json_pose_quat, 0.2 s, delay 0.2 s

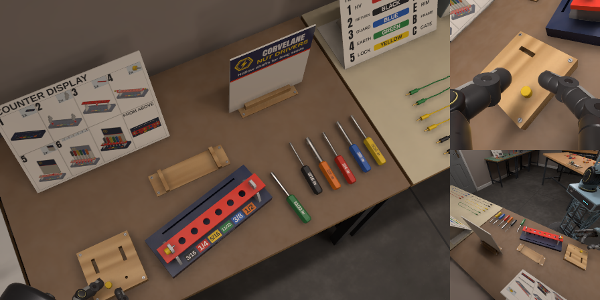R 306 437 907, 85 15 -51, -6 -93 -37, 30, tips 0 -28 176, 30 125 157, 0 26 178, -30 125 157. Base. Camera 207 113 2275, 38 11 -92, 30 -95 1
{"arm": {"position": [0.306, 0.437, 0.907], "rotation": [0.150, -0.861, 0.117, -0.471], "gripper": 0.030, "thumb": [0.000, -0.028, 0.176], "index": [0.030, 0.125, 0.157], "middle": [0.000, 0.026, 0.178], "ring": [-0.030, 0.125, 0.157]}, "base": [0.000, 0.000, 0.000]}

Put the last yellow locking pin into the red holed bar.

{"arm": {"position": [0.299, 0.445, 0.893], "rotation": [0.120, -0.849, -0.129, -0.498], "ring": [-0.030, 0.125, 0.156]}}
